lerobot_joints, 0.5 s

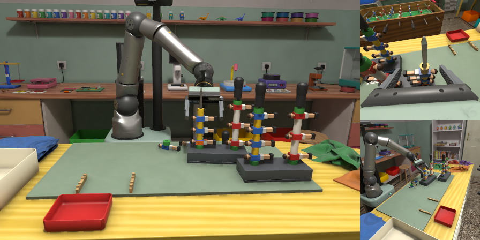R joints -30 13 26 115 -78 52 -68, 481 319 162, 81 -9 -57, -11 -99 0, 103. Torso joints 321. Base. Camera 1364 186 393, -96 6 -27, 6 100 1
{"j1.pos": -29.5, "j2.pos": 13.0, "j3.pos": 26.1, "j4.pos": 114.9, "j5.pos": -78.0, "j6.pos": 52.0, "j7.pos": -68.0, "grip.pos": 93, "t1.pos": 321.4, "forward.pos": 0.0, "left.pos": 0.0, "turn_left.pos": 0.0}

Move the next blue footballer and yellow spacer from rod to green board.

{"j1.pos": -29.4, "j2.pos": 12.8, "j3.pos": 26.1, "j4.pos": 114.8, "j5.pos": -77.7, "j6.pos": 52.1, "j7.pos": -68.4, "grip.pos": 71, "t1.pos": 321.4, "forward.pos": 0.0, "left.pos": 0.1, "turn_left.pos": 0.0}
